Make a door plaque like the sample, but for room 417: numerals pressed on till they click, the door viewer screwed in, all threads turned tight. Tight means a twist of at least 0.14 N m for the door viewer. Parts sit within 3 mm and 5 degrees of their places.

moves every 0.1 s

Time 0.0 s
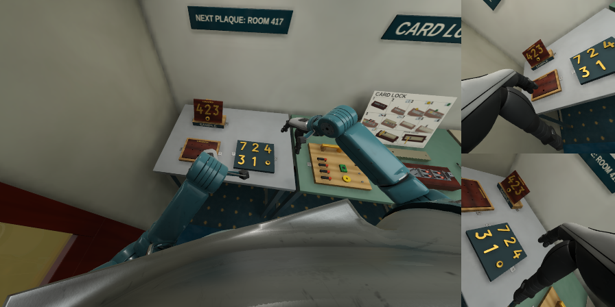C556 R563622351500600500475500597096t515488623i521606624m504606625e610589269 L486621314500600500525500403096t515512623i521394624m504394625e447608245

hold
R500502500 L500502500e494501505
R500508500e501507500 L500508500e485504513
R500517500e502514501 L500517500e482511516
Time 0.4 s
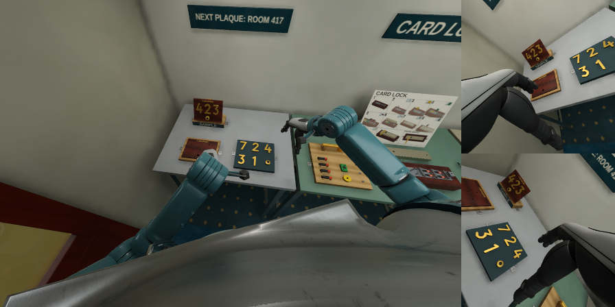C556 R563622351500600500475500597096t515488623i521606624m504606625e610588269 L486621314500600500525500403096t515512623i521394624m504394625e444606247

R500524500e502520500 L499524500e488518509
R500529500e500523499 L500529500e495523501
R500526500e500522500 L501526500e499523499
R500523500e501521501 L500523500e500522500
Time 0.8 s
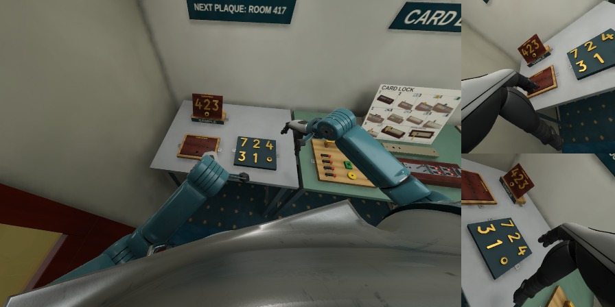C556 R563624350500600500475500597096t515488623i521606624m504606625e610587268 L486623313500600500525500403096t515512623i521394624m504394625e441605248

R500521500e501520501 L500521500e500522501
R500521500e501520501 L500521500e500522501
R500520500e502520501 L500520500e501522501
R500519500e502519502 L500519500e501522502
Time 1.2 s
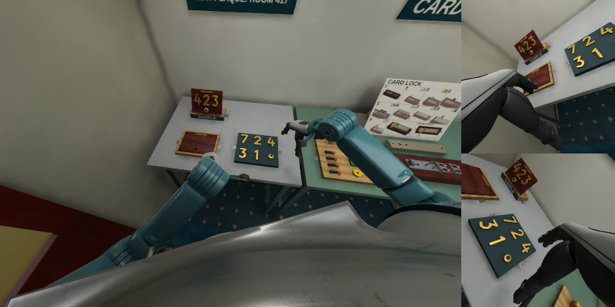C556 R563624349500600500475500597096t515488623i521606624m504606625e611587267 L487623312500600500525500403096t515512623i521394624m504394625e441606247

R500515500e503518503 L500515500e501521504
R500508500e502511502 L500508500e501513504
hold
hold
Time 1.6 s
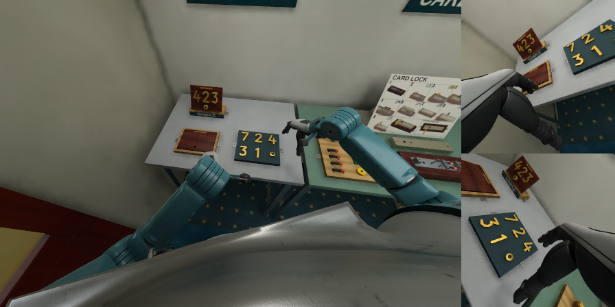C556 R563622348500600500475500597096t515488623i521606624m504606625e612587267 L487621312500600500525500403096t515512623i521394624m504394625e442607248

L500500500
hold
hold
B501500498
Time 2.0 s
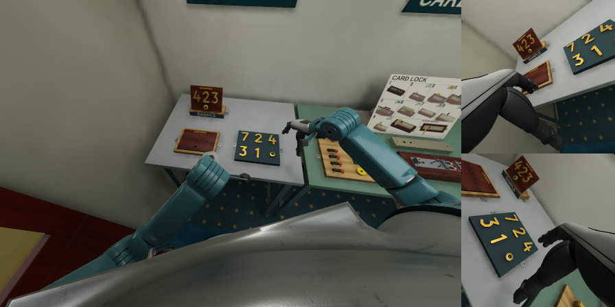C556 R563622348500600500475500597096t515488623i521606624m504606625e612587267 L487621312500600500525500403096t515512623i521394624m504394625e442607248

R500500500 B505498490
B512495478
B520491465
B526488454
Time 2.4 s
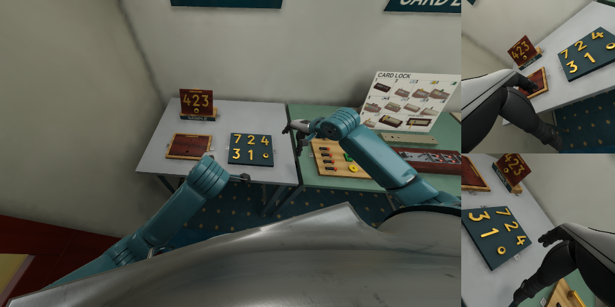C556 R563622348500600500475500597096t515488623i521606624m504606625e612587268 L487621312500600500525500403096t515512623i521394624m504394625e441607246

B531486443
B535484435
B538482429
B540481426
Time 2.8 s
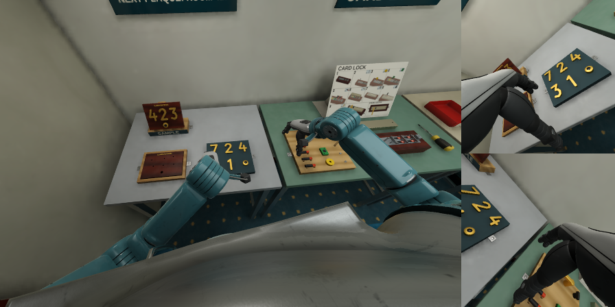C556 R563622348500600500475500597096t515488623i521606624m504606625e611587268 L487621312500600500525500403096t515512623i521394624m504394625e441607244

B541481425
B540481426
B538482429
B535483435
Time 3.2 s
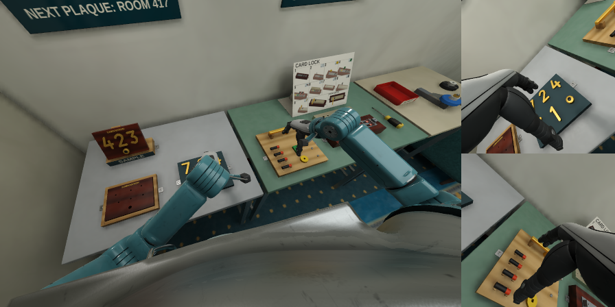C556 R563622348500600500475500597096t515488623i521606624m504606625e611587268 L487621312500600500525500403096t515512623i521394624m504394625e441607244

B531486443
B526488452
B520491463
B513495476
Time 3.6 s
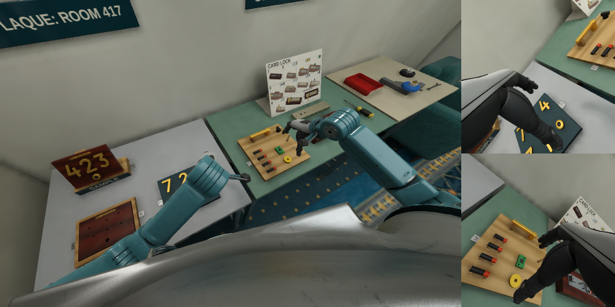C556 R563622348500600500475500597096t515488623i521606624m504606625e612587267 L487621312500600500525500403096t515512623i521394624m504394625e441607246

B505498490
hold
hold
hold
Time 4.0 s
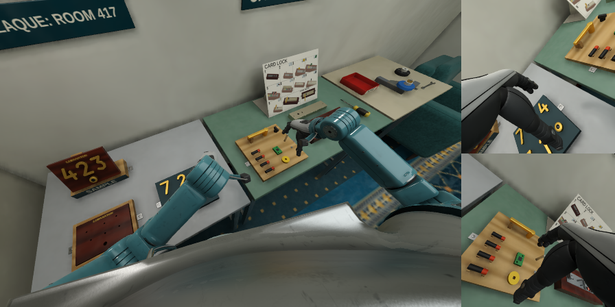C556 R563622348500600500475500597096t515488623i521606624m504606625e612587268 L487621312500600500525500403096t515512623i521394624m504394625e442607248

hold
hold
hold
hold
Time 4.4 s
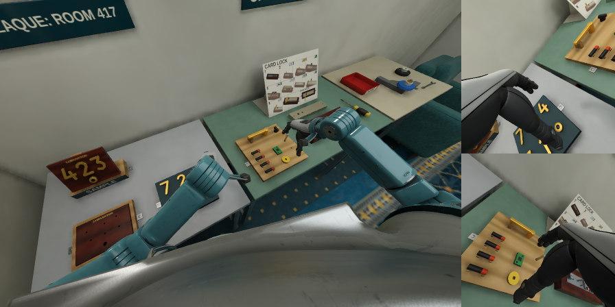C556 R563622348500600500475500597096t515488623i521606624m504606625e612587268 L487621312500600500525500403096t515512623i521394624m504394625e442607248

Li499500500m500504500
Li498500500m500524497
Li496500500m501550480
Li495500500m502554456
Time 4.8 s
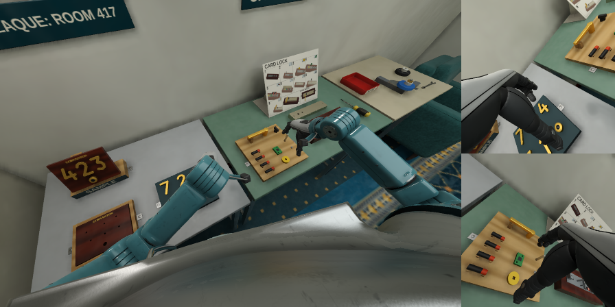C556 R563622348500600500475500597096t515488623i521606624m504606625e612587267 L487621312500600500525500403083t515512623i518395624m505434614e442607248

Lm501533457
Lm501512474
hold
Lm501501495
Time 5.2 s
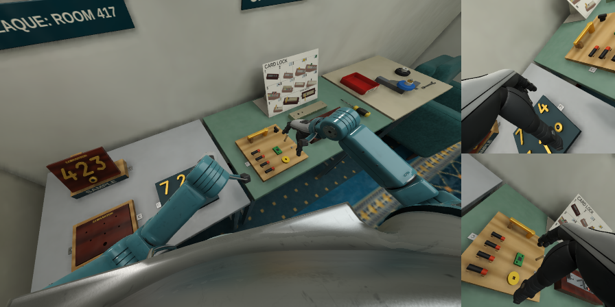C556 R563622348500600500475500597096t515488623i521606624m504606625e612587267 L487621312500600500525500403071t515512623i515396624m506456578e442607248

Lt500499501i500503501
L496502501500503500500t500493501i500508501m500500497
L492505501500507500500t500488502i500513501
L485509502501511500500t500487501
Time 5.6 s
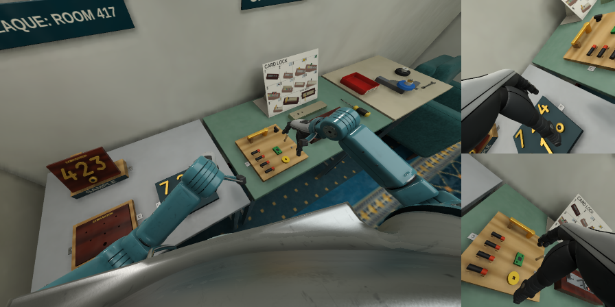C556 R563622348500600500475500597096t515488623i521606624m504606625e612587267 L485622312500600500518500402057t515504625i515408627m506456574e439607247

L480512502501515499500t500490500i500505497
L477513503501518499500i500506490
L476512503501519499500t500498497i500511482
L476512503501519499500t500494493i501510485
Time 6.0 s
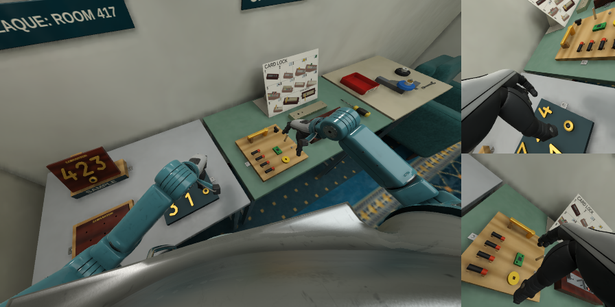C556 R563622348500600500475500597096t515488623i521606624m504606625e612587267 L475627313501600501493502400042t515495624i516421612m506456574e424606243

L475512503501519499500t500489484i501509491
L475512503501518499500t500490485i501510498
L475512503501518499500t500490489i501511500
L476512503501519499500t501490495i501505500
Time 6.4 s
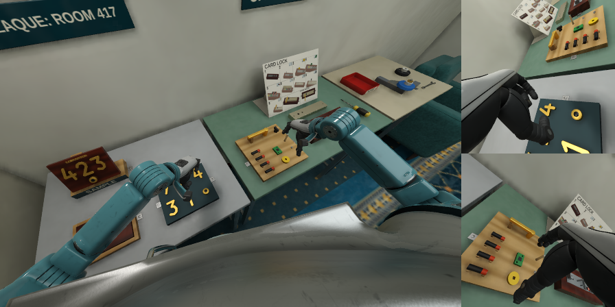C556 R563622348500600500475500597096t515488623i521606624m504606625e612587267 L465632315503600502467503406022t516482608i517433608m506456574e409602239

L475511504501519499500t501490498i500504500
L475511504501518499500i500502499
L475512503501518499500t500496498i501509496m500500498
L476512503501519499500t500503500i500501500m500501500
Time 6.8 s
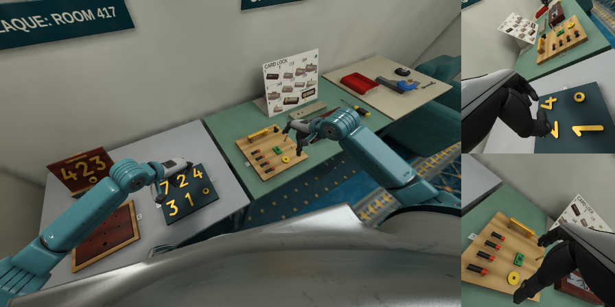C556 R563622348500600500475500597096t515488623i521606624m504606625e612587267 L455637316504600503443505418011t517473605i518438606m506456573e397594238

L475513503501519499500t501499501m500500501
L475513504501519499500t501497501
L476513503501519499500
L477513503501519500500t500493497i501507497m500500498
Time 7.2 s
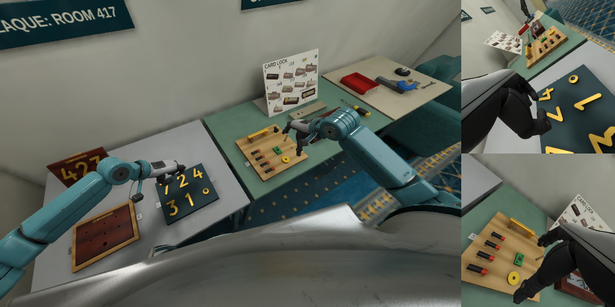C556 R563622348500600500475500597096t515488623i521606624m504606625e612587267 L445642318506600503423507436010t518471606i518435608m506456574e390587239

L477514503501519500500t500499500i500501500m500500499
L478516503501519499500i500499500m500500501
L479517503501519499500m500500501
L481518503501519499500
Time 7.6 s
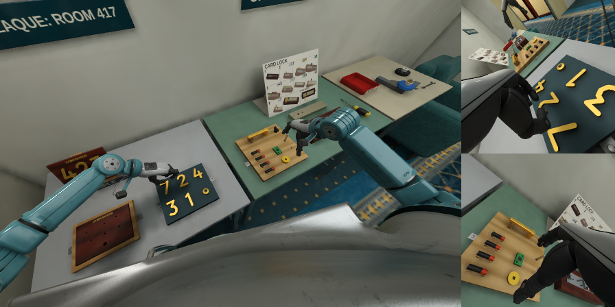C556 R563622348500600500475500597096t515488623i521606624m504606625e612587267 L436649319508600503409509459009t518470607i518436607m506457574e390585244

L484519502501518500500t500501500
L489518502501515500500
L494515501501512500500
L498509500
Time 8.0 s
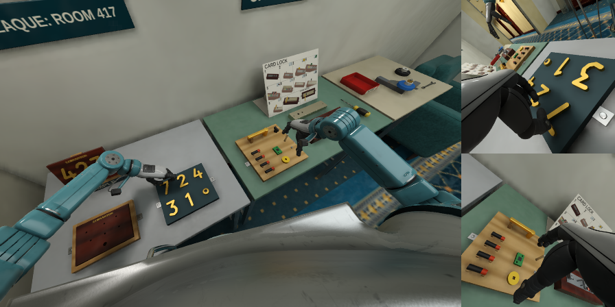C556 R563622348500600500475500597096t515488623i521606624m504606625e612587267 L432656319510600502403510478009t517471606i518436607m506457574e395587250

hold
L500501500500501500500
L500500500
hold
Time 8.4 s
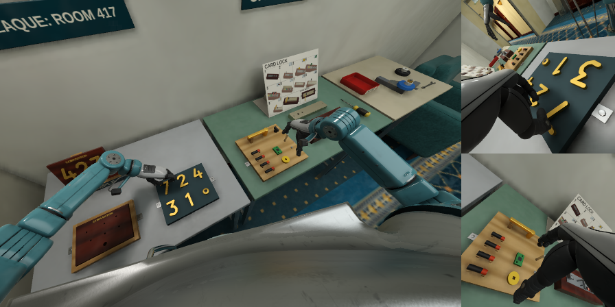C556 R563622348500600500475500597096t515488623i521606624m504606625e612587267 L432656320510600502403510479009t517471606i518436607m506457574e396587251

L500501499
L500503498
L500505497500499501500
L500505498
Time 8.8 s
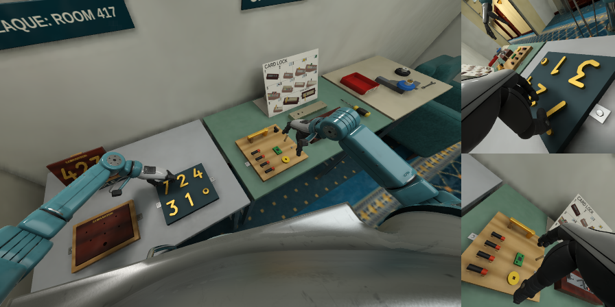C556 R563622348500600500475500597096t515488623i521606624m504606625e612587267 L432658319509600502403509478009t517471606i518436607m506457574e396587250

L500505498
L500506499
L500506499
L500506499
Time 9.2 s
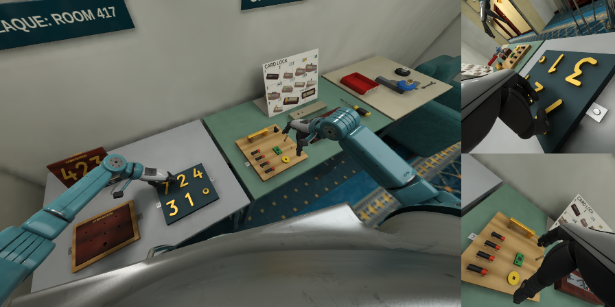C556 R563622348500600500475500597096t515488623i521606624m504606625e612587267 L432660318509600502403509478009t517471606i518436607m506457574e396588250

L500505499
L500506500
L500506500
L500506500
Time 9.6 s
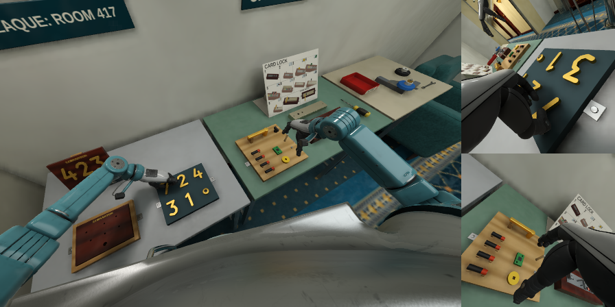C556 R563622348500600500475500597096t515488623i521606624m504606625e612587267 L432662318509600502403509478009t517471606i518436607m506457574e398589251

L500505500
L500505500
L500505500
L500506500
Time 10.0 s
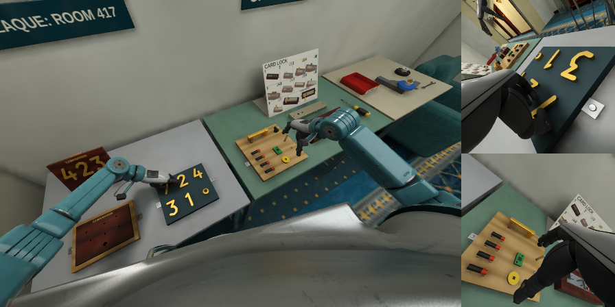C556 R563622348500600500475500597096t515488623i521606624m504606625e612587267 L432665318509600502403509478009t517471606i518436607m506457574e399590251

L500506500
L501506500
L500500500
hold
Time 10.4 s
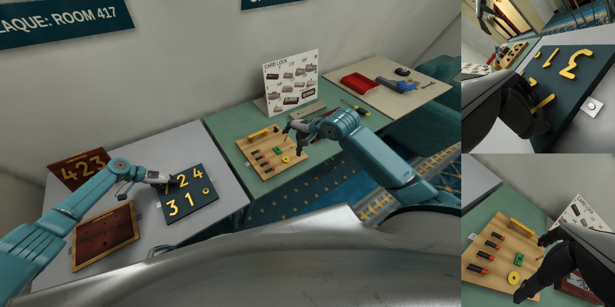C556 R563622348500600500475500597096t515488623i521606624m504606625e612587268 L432665318509600502403509478009t518471606i518436607m506457574e400590252

hold
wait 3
Lt500499500i500501500
Lt500495500i500504500
hold
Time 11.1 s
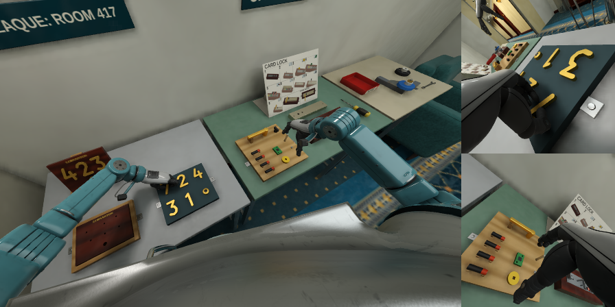C556 R563622348500600500475500597096t515488623i521606624m504606625e612587267 L432665318509600502403509478006t517469606i518438607m506457574e399590252

Li500505500
L501500500t500502500i501505500
Li501505500
Li501505500
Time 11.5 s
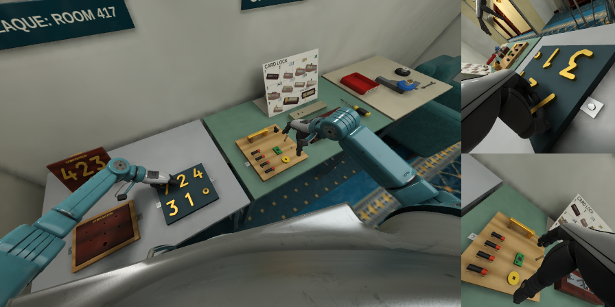C556 R563622348500600500475500597096t515488623i521606624m504606625e612587267 L432665318509600502403509478004t518470606i519444608m506457574e399590251

Li500505500
Li500505500
Lt500498499i500500499
Lt500496499i500501498m500500498
Lt501494498i501503497m500500497
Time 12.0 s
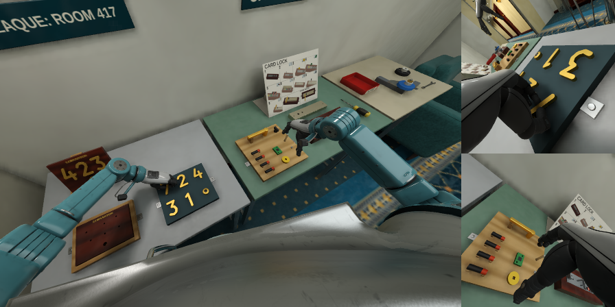C556 R563622348500600500475500597096t515488623i521606624m504606625e612587267 L432665318509600502403509478002t518468606i519446607m506457574e399590251

Lm500500497
L501498500t500495498i501505498m500500497
L501496500m500500497
L501493500i501506497m500500497
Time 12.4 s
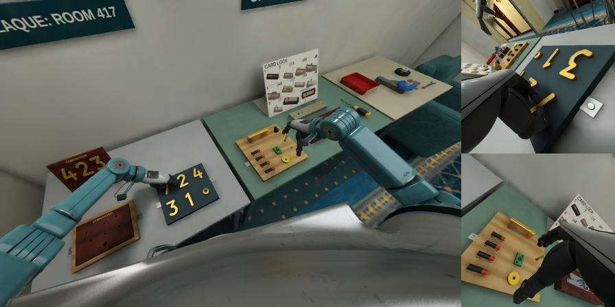C556 R563622348500600500475500597096t515488623i521606624m504606625e612587267 L431665318509600502403509478000t518467607i519446608m506457570e399590251

L501489500m500500497
L501485500
L500483500m500500497
L500487500
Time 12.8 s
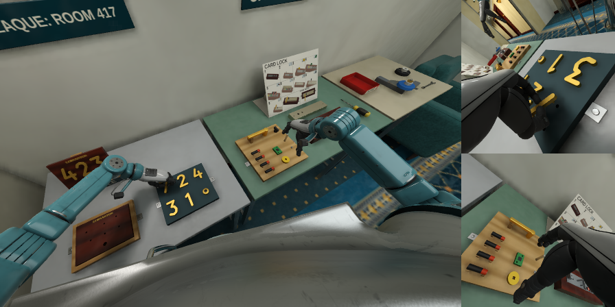C556 R563622348500600500475500597096t515488623i521606624m504606625e612587267 L432659318509600502403509478000t518466607i519446608m506456566e396588250

Lm500500497
L500498500
hold
Lm500498499
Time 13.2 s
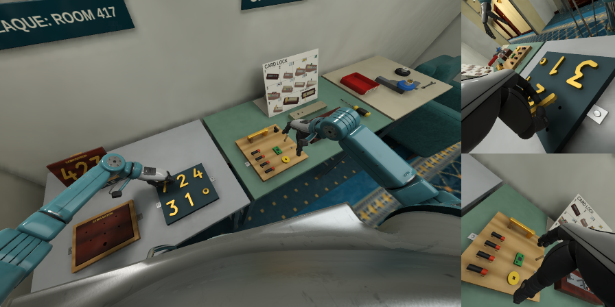C556 R563622348500600500475500597096t515488623i521606624m504606625e612587267 L432658318509600502403509478000t518466607i519446608m506456563e395588249

L498499498
L493494493
L485489486
L473489477
